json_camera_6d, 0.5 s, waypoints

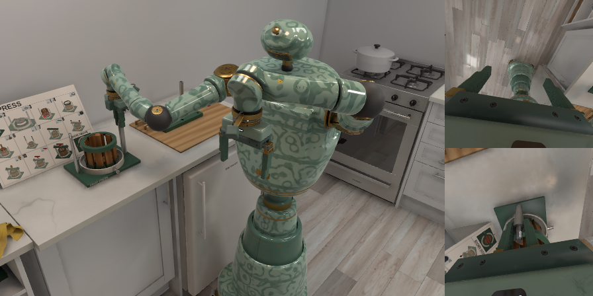R -423 -102 1558, -1 85 53, 73 37 -57, 21. L 53 40 926, -2 85 52, -79 -33 51, 110. Base. Camera 894, 2 -85 -52
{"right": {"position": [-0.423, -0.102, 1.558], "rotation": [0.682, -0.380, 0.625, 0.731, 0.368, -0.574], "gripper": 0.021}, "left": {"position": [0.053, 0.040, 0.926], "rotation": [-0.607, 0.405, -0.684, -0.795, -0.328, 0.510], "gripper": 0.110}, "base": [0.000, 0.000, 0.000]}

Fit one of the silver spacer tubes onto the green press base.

{"right": {"position": [-0.423, -0.098, 1.561], "rotation": [0.682, -0.381, 0.625, 0.731, 0.369, -0.574], "gripper": 0.040}, "left": {"position": [0.053, 0.040, 0.926], "rotation": [-0.607, 0.405, -0.684, -0.795, -0.328, 0.510], "gripper": 0.110}, "base": [0.000, 0.000, 0.000]}
